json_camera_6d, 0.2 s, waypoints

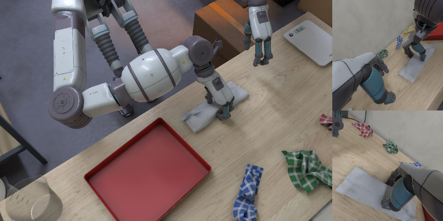R 186 -14 1068, -1 49 87, 61 70 -38, 44, tips 22 25 153, 30 89 155, 6 89 155. L 319 -210 1062, 4 61 79, -27 -75 60, 70, tips 21 -13 153, 30 -103 154, 5 -104 154. Base. Camera 1790, 0 -50 -87
{"right": {"position": [0.186, -0.014, 1.068], "rotation": [0.796, -0.526, 0.301, 0.606, 0.697, -0.384], "gripper": 0.044, "thumb": [0.022, 0.025, 0.153], "index": [0.030, 0.089, 0.155], "middle": [0.006, 0.089, 0.155]}, "left": {"position": [0.319, -0.210, 1.062], "rotation": [-0.962, 0.238, -0.136, -0.271, -0.752, 0.601], "gripper": 0.070, "thumb": [0.021, -0.013, 0.153], "index": [0.030, -0.103, 0.154], "middle": [0.005, -0.104, 0.154]}, "base": [0.000, 0.000, 0.000]}

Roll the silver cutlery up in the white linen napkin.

{"right": {"position": [0.182, -0.016, 1.070], "rotation": [0.795, -0.526, 0.302, 0.606, 0.697, -0.383], "gripper": 0.036, "thumb": [0.022, 0.029, 0.153], "index": [0.030, 0.084, 0.155], "middle": [0.006, 0.084, 0.155]}, "left": {"position": [0.319, -0.210, 1.062], "rotation": [-0.962, 0.238, -0.136, -0.271, -0.752, 0.600], "gripper": 0.071, "thumb": [0.021, -0.013, 0.153], "index": [0.030, -0.103, 0.154], "middle": [0.005, -0.104, 0.154]}, "base": [0.000, 0.000, 0.000]}
